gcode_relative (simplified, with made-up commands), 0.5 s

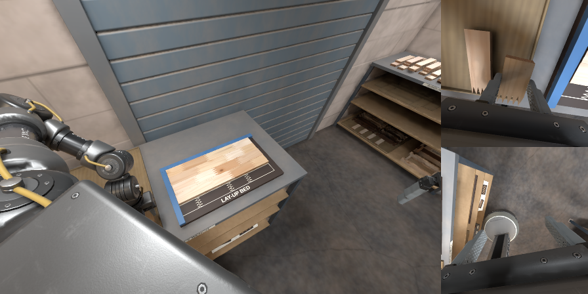R 506 -330 339, 0 0 -100, 0 -100 0, 110. L 195 405 78, 0 0 -100, 82 -57 0, 47. Base. Head 29 49. Camera 119 38 749, 58 32 -75, 48 -88 0

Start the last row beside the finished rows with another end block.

T2 G91 G1 X19.2 Y-18.7 Z0.4 A0.0 B0.0 C14.2 S32.8
